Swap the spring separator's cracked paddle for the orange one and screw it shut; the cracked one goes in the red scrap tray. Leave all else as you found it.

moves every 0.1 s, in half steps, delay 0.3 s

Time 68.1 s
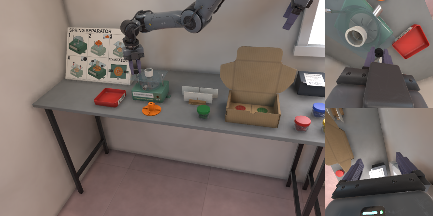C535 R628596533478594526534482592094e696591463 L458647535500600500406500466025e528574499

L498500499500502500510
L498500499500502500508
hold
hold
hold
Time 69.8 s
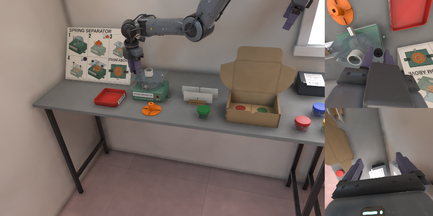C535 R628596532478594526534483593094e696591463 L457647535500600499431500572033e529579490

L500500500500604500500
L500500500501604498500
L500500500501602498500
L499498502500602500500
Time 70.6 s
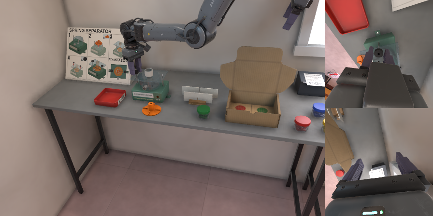C535 R628596532478594526534483593094e696591463 L458647535500600500567500574033e530583481

L500500500501604498500
L500500500501604498500
L500500500500604500500
L500500500500604500500
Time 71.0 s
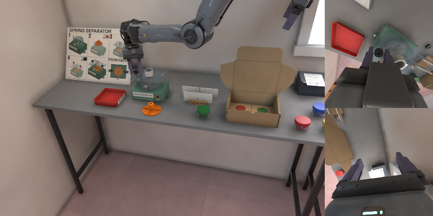C535 R628596532478594526534483593094e696591463 L458647535499600500600501502033e527582479

L500500500500604500500
L500500500500602500500
L500500500500602500500
L500500500501602498500
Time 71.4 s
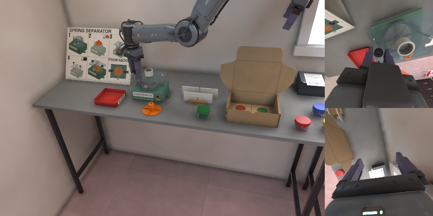C535 R628596532478594526534483593094e696591463 L458647535499600500563500422033e522580479

L501500498499568497500
L500500500500524500500
L502500501
hold
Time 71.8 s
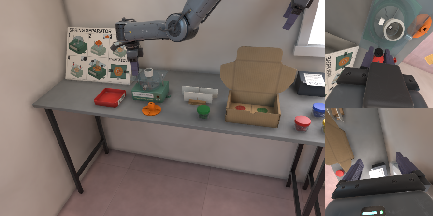C535 R628596532478594526534483593094e696591463 L458647535500600500492500400033e513575477

L500500500500500500486
hold
L500500500
hold
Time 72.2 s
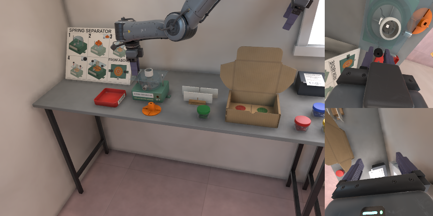C535 R628596532478594526534483593094e696591463 L458647535499600500488500401033e512574477

L498500499500496500500
L498500499500462500500
L498500499500420500492
L498500499500400500500
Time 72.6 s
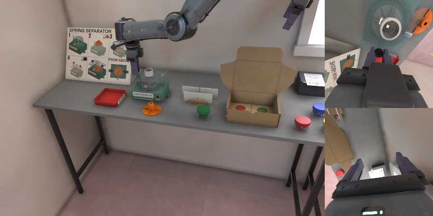C535 R628596533478594526534483592094e696591463 L458647535499600500487500401025e512574477

L498500499500396500500
L498500499501396498500
L498500499501396498500
L498500499500396500500
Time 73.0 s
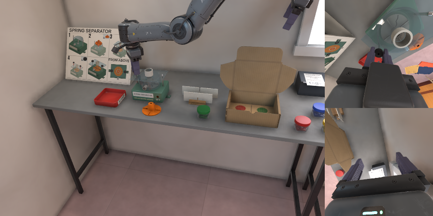C535 R628596533478594526534483592094e696591463 L458647535499600500537500407025e517577478

L498500499500394500500
L498500499500396500500
L498500499500396500500
L498500499500396500500
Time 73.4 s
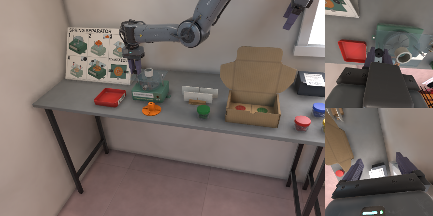C535 R628596533478594526534483592094e696591464 L458647535500600500593500462025e524581479

L498500499500396500500
L498500499500396500500
L500500500500396500500
L500500500500396500500
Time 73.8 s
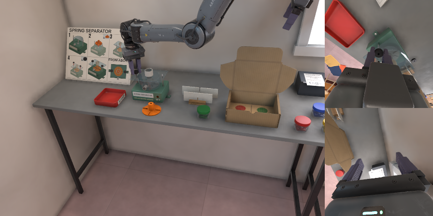C535 R628596533478594526534482592094e696591464 L458647535500600500587500550025e528582480

L500500500500396500500
L500500500500398500500
L500500500500396500500
L500500500500396500500
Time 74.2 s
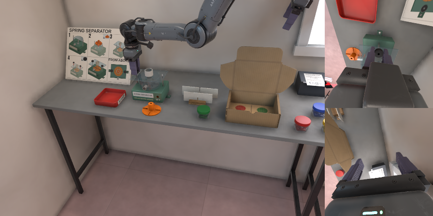C535 R628596533478594526534483592094e696591463 L458647535500600500524500597025e530583482

L500500500500398500500
L500500500500396500500
L500500500500394500500
L499500502500396500500
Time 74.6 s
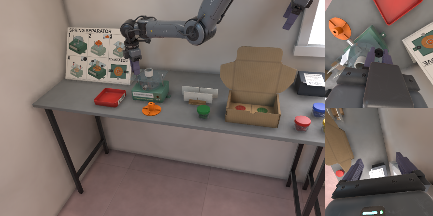C535 R628596533478594526534483592094e696591463 L458647535500600500447500585025e530581486

L499500502500396500500
L497500501500396500500
L497500501500400500500
L499500502500432500500
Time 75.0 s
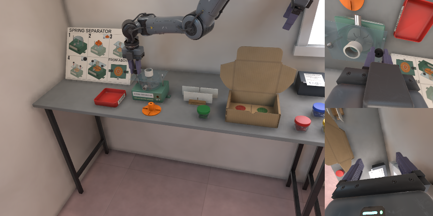C535 R628596532478594526534483592094e696591463 L458647535500600500402500520025e529578492

L499500502502474501500
hold
hold
hold
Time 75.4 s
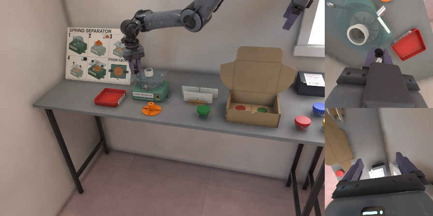C535 R628596532478594526534483592094e696591463 L458647535500600500408500461025e528573500

L497500501500502500510
L497500501500500500509
hold
hold
hold
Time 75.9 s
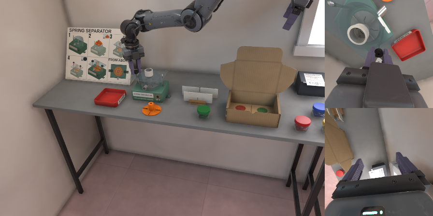C535 R628596532478594526534483593094e696591463 L458647535500600500408500461025e528573501

hold
hold
hold
L500500500500504500500
L501500498500538500500
